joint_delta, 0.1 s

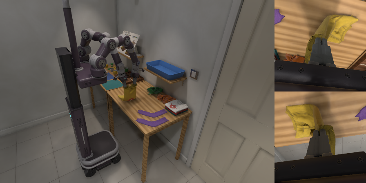R joints -14 44 31 79 2 29 -168, 460 -83 225, -5 0 -100, 1 -100 -1, 3. L joints -50 24 61 73 -35 17 83, 344 -84 224, 22 1 -98, -1 100 1, 2. Torso joints 892. Base. Camera -292 -1295 951, 47 72 -50, 84 -54 2

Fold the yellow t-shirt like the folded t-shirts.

R522519510493496477481497 L484549494455502503514501 B500500500
